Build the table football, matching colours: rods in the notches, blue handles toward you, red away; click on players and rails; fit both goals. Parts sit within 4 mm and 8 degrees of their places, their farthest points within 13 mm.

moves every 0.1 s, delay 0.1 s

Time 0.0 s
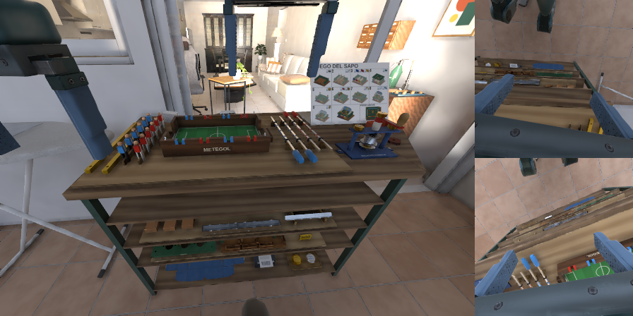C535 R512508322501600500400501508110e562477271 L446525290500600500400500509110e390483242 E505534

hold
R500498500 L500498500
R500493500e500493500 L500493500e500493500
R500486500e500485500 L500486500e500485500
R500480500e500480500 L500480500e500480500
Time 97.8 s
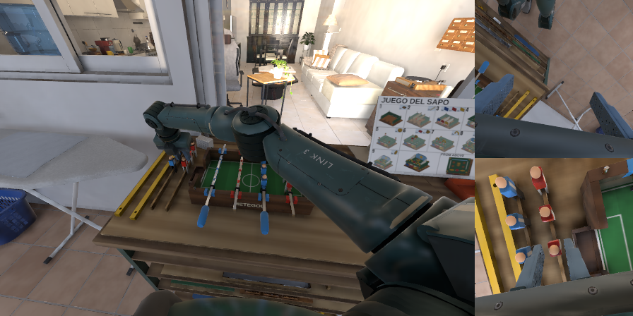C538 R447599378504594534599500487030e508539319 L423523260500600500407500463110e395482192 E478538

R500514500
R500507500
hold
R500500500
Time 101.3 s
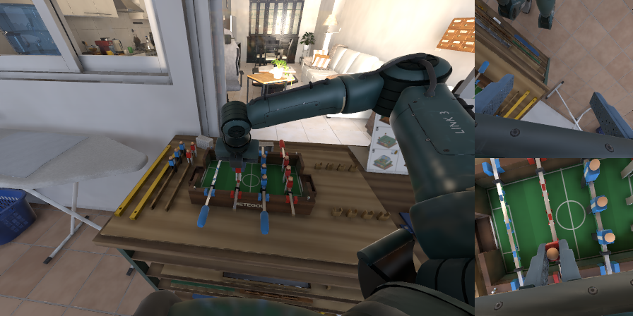C538 R500588352504593536599500489016e570519326 L423523260500600500407500463110e395482192 E478538

R500509501
R500516500
R500519500
R500517500
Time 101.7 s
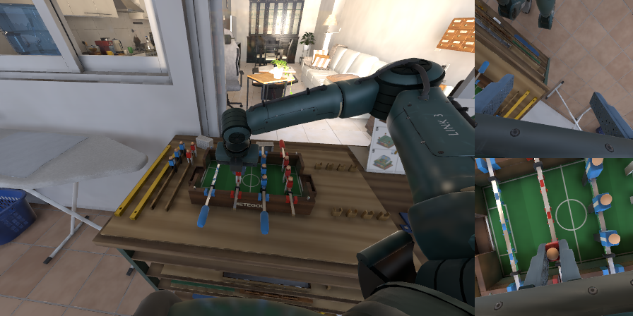C538 R500593352504593536599500489016e570522327 L423523260500600500407500463110e395482192 E478538

R500516500
R500514500
hold
hold
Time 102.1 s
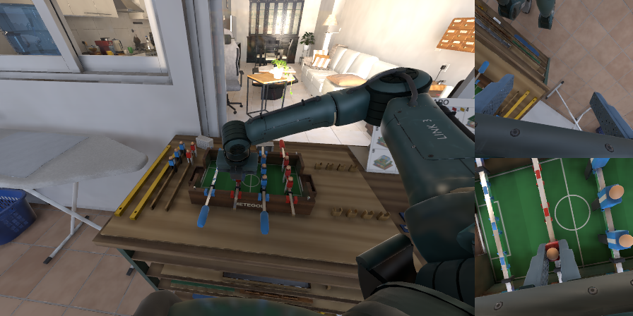C538 R500599352504593536599500489016e569524327 L423523260500600500407500463110e395482192 E478538

R500493500
R500487500
R500490500
R500497500
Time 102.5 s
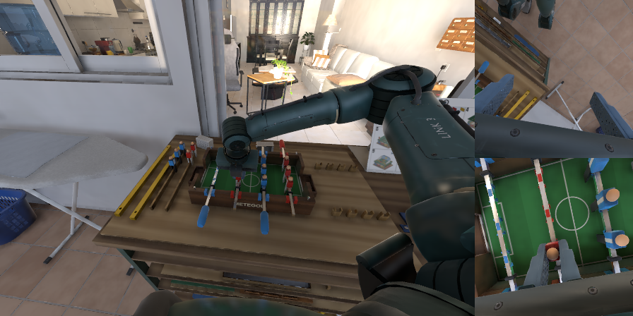C538 R500595352504593536599500489016e570523327 L423523260500600500407500463110e395482192 E478538

hold
hold
R500505500
R500510500
R500513500e496504502
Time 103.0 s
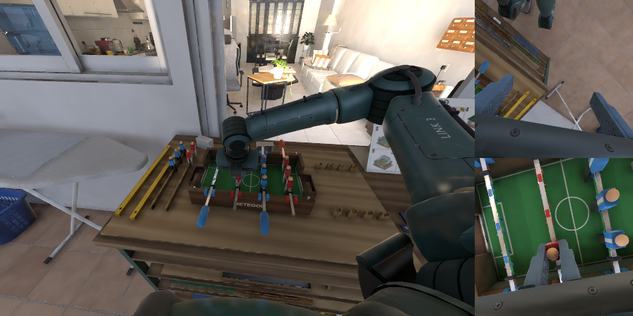C538 R500598352504593536599500489016e569524327 L423523260500600500407500463110e395482192 E478538

R501512500e498501501
R501507500e499500500
R501506500e501502500
R501501500
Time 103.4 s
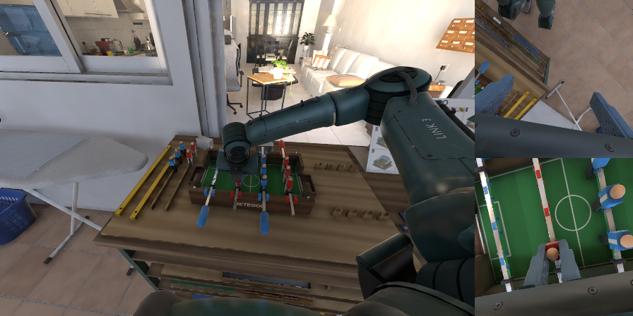C538 R500599352503593537599501489016e569524328 L423523260500600500407500463110e395482192 E478538

R501495500
R500490500500500500500
R499488500
R500493500
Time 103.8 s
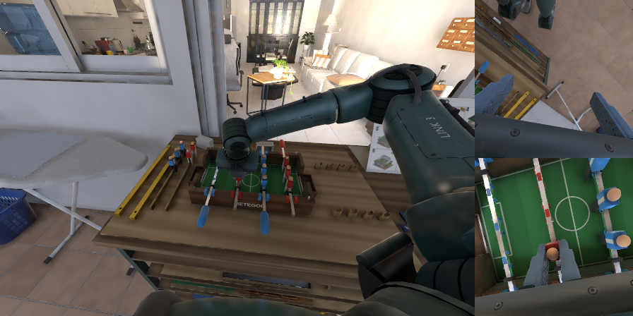C538 R500596352503593536599501489016e569522327 L423523260500600500407500463110e395482192 E478538

hold
hold
hold
R500507500
R500514500
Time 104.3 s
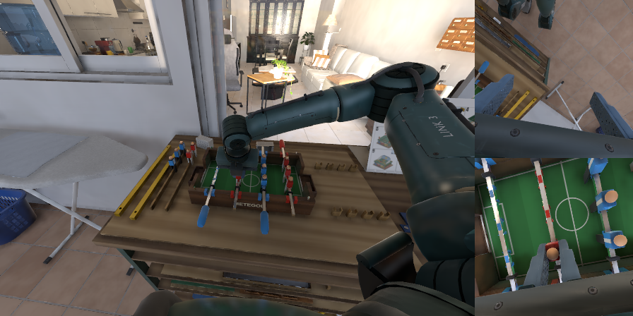C538 R500595352503593536599501489016e569523327 L423523260500600500407500463110e395482192 E478538

R500517499
R500515499
R500512499
R500511499
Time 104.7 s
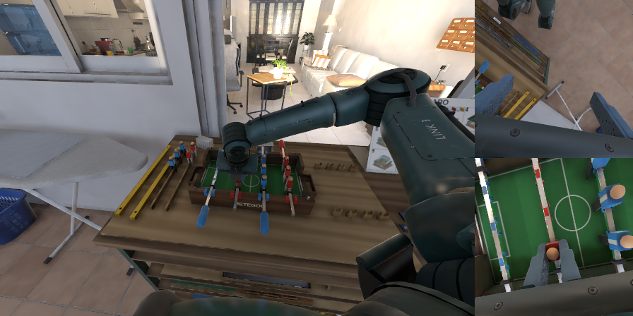C538 R500599352503593537599501489016e569525328 L423523260500600500407500463110e395482193 E478538

R500504499
R500497499
R500490499
R500486500
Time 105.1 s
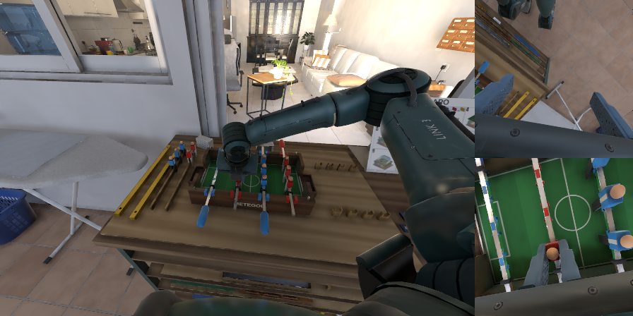C538 R500598351504593536599500489016e569523327 L423523260500600500407500463110e395482192 E478538

R500490500
hold
hold
hold
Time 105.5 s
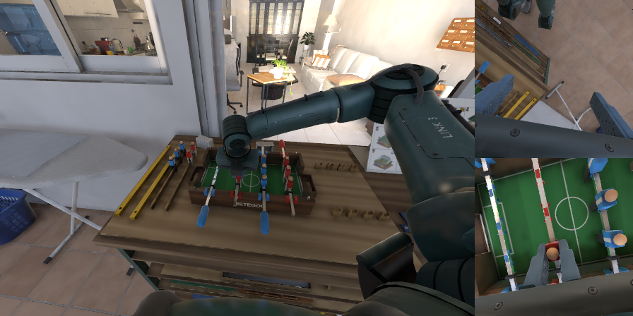C538 R500595352503593536599501489016e570523327 L423523260500600500407500463110e395482192 E478538

R500500500500500500513
hold
hold
hold
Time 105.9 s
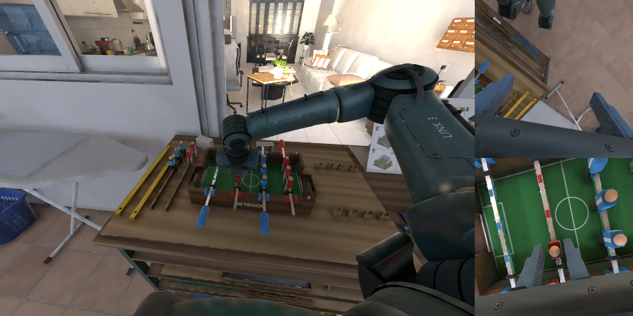C538 R500595352503593536599501489029e570523327 L423523260500600500407500463110e395482192 E478538

R500498500
R500488500
R500477500e503486496
R501474499
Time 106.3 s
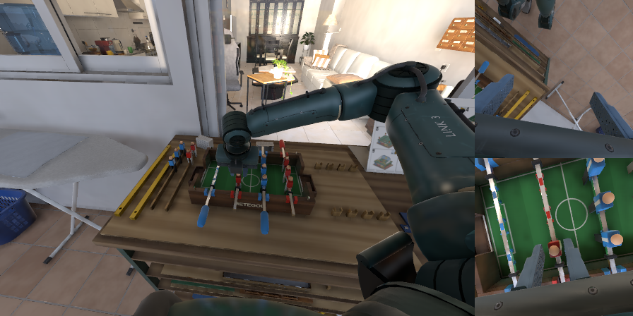C538 R500590352503593536599501489029e570520326 L423523260500600500407500463110e395482192 E478538

R501477498
R500487499
R500496500
hold
